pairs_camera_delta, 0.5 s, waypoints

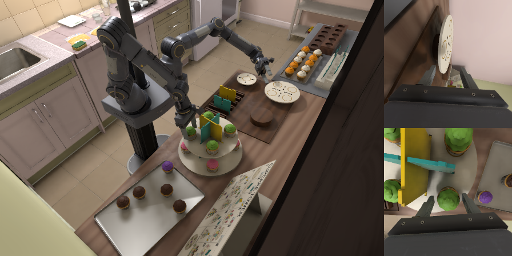R -8 15 1130, 19 73 66, -47 66 -59, 69. L 465 -306 1501, 23 83 -50, 0 -52 -86, 61. Base. Camera 988, -4 -68 -73

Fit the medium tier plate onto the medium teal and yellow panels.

R: position x=-23 y=-21 z=-57 rotation rx=+0.0 ry=+0.0 rz=-0.2 | L: position x=+8 y=+32 z=-20 rotation rx=+0.4 ry=+0.0 rz=+0.0 | base forward=+0 left=+0 turn_left=+0.0
